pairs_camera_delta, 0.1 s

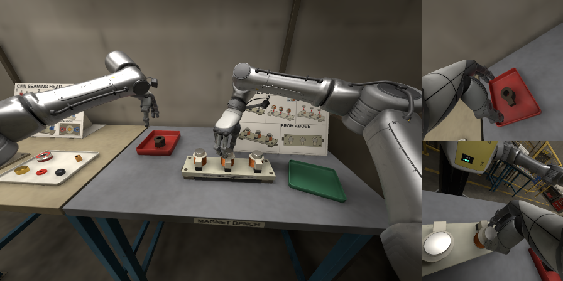R 60 37 540, 1 87 48, -67 37 -65, 29, tips 14 26 134, 26 72 135, 6 71 135, -11 44 64. L -258 -94 645, 0 87 49, 6 48 -87, 89, tips 10 2 134, 26 -104 135, 7 -104 135, -11 -44 71. Camera 390, 0 -87 -48

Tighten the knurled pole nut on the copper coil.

R: position x=+0 y=+1 z=+0 rotation rx=-0.1 ry=+24.7 rz=+14.3 grip=-15 thumb thumb_x=+2 thumb_y=+26 thumb_z=-8 index index_x=-2 index_y=-13 index_z=-3 middle middle_x=+0 middle_y=-9 middle_z=-3 ring ring_x=+0 ring_y=+1 ring_z=-3 | L: position x=+0 y=+0 z=+0 rotation rx=+0.0 ry=+0.0 rz=+0.1 grip=+1 thumb thumb_x=+0 thumb_y=+0 thumb_z=+0 index index_x=+0 index_y=+0 index_z=+0 middle middle_x=+0 middle_y=+0 middle_z=+0 ring ring_x=+0 ring_y=+0 ring_z=+0
